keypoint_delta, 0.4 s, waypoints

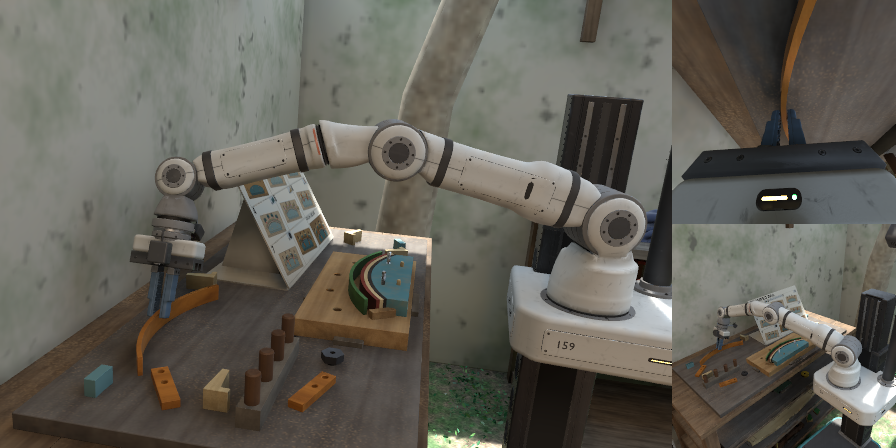R -268 402 900, -6 93 -35, 99 1 -16, 10. Base. Camera 457, 2 25 97, 100 -7 0

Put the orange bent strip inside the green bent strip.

R500494500510499498490499502 B500500500
